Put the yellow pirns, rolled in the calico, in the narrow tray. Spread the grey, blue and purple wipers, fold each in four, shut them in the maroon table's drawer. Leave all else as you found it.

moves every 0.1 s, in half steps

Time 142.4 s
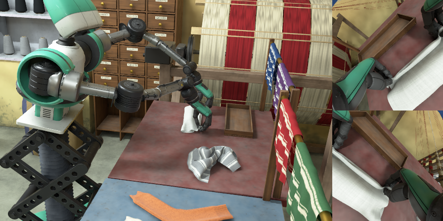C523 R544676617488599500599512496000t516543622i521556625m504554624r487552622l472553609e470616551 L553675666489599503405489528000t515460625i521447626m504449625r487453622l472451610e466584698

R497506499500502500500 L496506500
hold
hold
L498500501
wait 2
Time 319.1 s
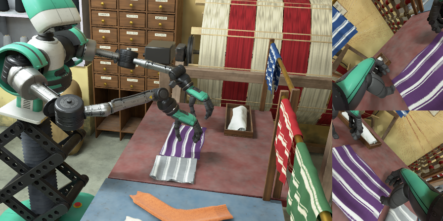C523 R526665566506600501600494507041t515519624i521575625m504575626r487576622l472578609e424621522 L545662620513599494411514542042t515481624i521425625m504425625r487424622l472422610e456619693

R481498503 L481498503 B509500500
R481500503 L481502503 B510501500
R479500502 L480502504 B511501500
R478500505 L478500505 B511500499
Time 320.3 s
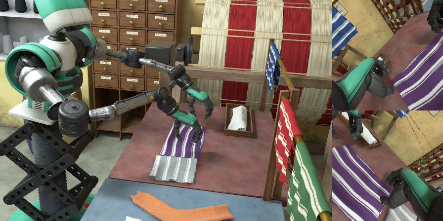C523 R526665566506600501600494507041t515519624i521575625m504575626r487576622l472578609e430622513 L545662620513599494411514542042t515481624i521425625m504425625r487424622l472422610e464621701

R481500503 L481500503 B509500500
R484498504 L483498502 B509500500
R485500501 L485500501 B508500500
R486498503 L485498501 B507500500
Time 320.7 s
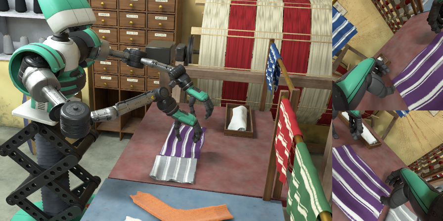C523 R526665566506600501600494507041t515519624i521575625m504575626r487576622l472578609e431622510 L545662620513599494411514542042t515481624i521425625m504425625r487424622l472422610e466621703

R488498502 L488500502 B506500500
R489500501 L490498503 B505501500
R492500502 L493498504 B504500500
R494500501 L495498503
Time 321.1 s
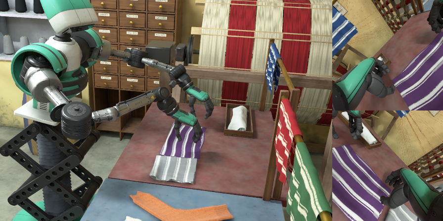C523 R526665566506600501600494507041t515519624i521575625m504575626r487576622l472578609e433623509 L545662620513599494411514542042t515481624i521425625m504425625r487424622l472422610e468621704

L495500498 B501500500
hold
hold
L501500502
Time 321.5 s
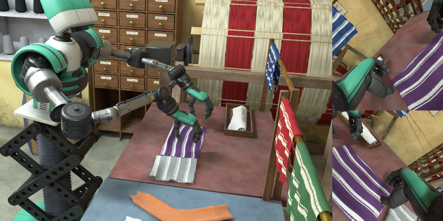C523 R526665566506600501600494507041t515519624i521575625m504575626r487576622l472578609e433623509 L545662620513599494411514542042t515481624i521425625m504425625r487424622l472422610e468621704

hold
hold
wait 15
B502498500
B509492500
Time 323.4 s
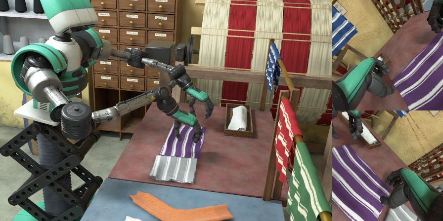C523 R526664566506600501600494507041t515519624i521575625m504575626r487576622l472578609e433623509 L545662620513599494411514542042t515481624i521425625m504425625r487424622l472422610e468621704

B517483500
B525475500
B529471500
B530472500
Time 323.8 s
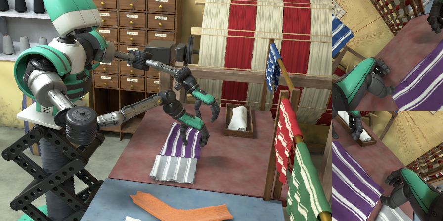C523 R533665555506600501600494507041t515519624i521575625m504575626r487576622l472578609e440623499 L552662610513599494411514542042t515481624i521425625m504425625r487424622l472422610e475621694

B525476501
B518482501
B509491500
hold
